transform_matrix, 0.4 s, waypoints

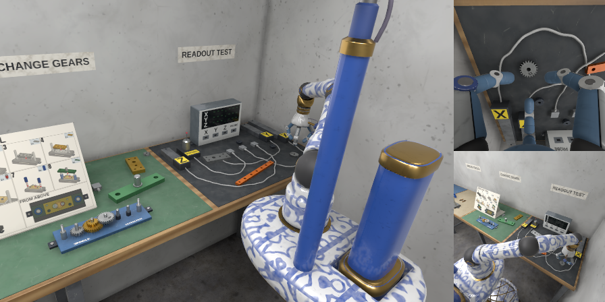R 467 -447 78, 1 1 -100, 50 86 2, 55, tips 0 -35 137, 31 18 137, -31 17 137. Base. Camera -373 702 704, 68 -58 -45, -62 -78 7
matrix: -0.863 0.504 0.012 0.467 0.505 0.863 0.015 -0.447 -0.003 0.019 -1.000 0.078; gripper: 0.055; thumb: 0.000 -0.035 0.137; index: 0.031 0.018 0.137; middle: -0.031 0.017 0.137
base: 0.000 0.000 0.000

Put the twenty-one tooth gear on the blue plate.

matrix: -0.851 0.525 0.004 0.467 0.525 0.851 0.003 -0.450 -0.002 0.005 -1.000 0.048; thumb: 0.000 -0.034 0.136; middle: -0.031 0.018 0.138
